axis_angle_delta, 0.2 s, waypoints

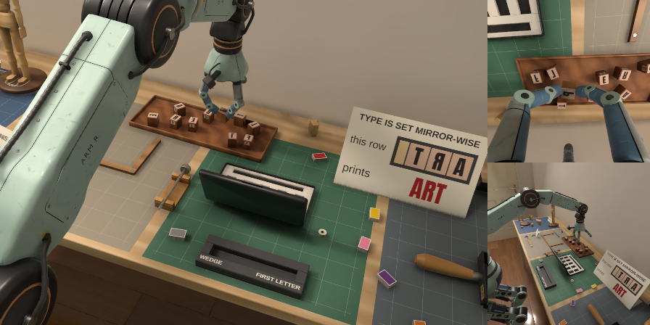R 621 72 88, 0 0 -100, 40 92 0, 85, tips 0 -20 146, 15 11 146, -98 56 127. Base. Camera -178 -365 694, 69 32 -64, 48 -88 7

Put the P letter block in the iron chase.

position: -5.0 -5.3 4.3; rotation: 0.00 0.01 -1.00 36.0; gripper: 7.1; thumb: 0.0 0.8 -0.3; index: -0.7 -1.0 -0.5; middle: -0.1 0.0 -0.1
base: 0.0 0.0 0.0
